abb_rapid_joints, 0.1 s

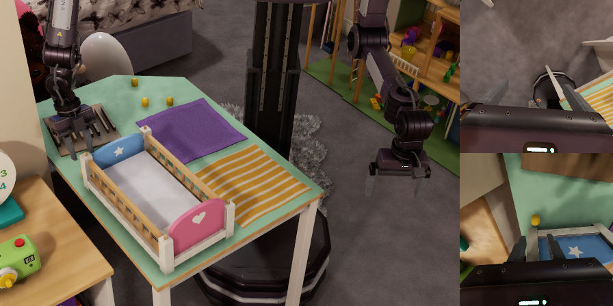R joints 18 84 -89 78 -6 17 50, 249 -538 829, 23 19 -95, -65 76 0, 41. L joints 0 -1 7 93 2 -93 -8, 450 264 909, 0 -1 -100, 0 -100 1, 110. Torso joints 916. Base. Camera 1531 -169 1964, -75 2 -66, 0 100 4
T_ROB_R: MoveAbsJ [18.5,84.0,-88.8,78.4,-6.2,16.6,50.4], vmax, fine, tool0;
T_ROB_R: g_MoveTo 40.5;
T_ROB_L: MoveAbsJ [0.0,-0.5,6.5,93.5,1.7,-93.5,-8.3], vmax, fine, tool0;
T_ROB_L: g_MoveTo 110.0;
Set_torso [916.1];
Set_base [0.0,0.0,0.0];

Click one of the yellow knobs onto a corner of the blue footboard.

T_ROB_R: MoveAbsJ [17.8,80.4,-89.1,74.3,-5.3,16.8,50.4], vmax, fine, tool0;
Set_base [-0.1,0.0,0.0];
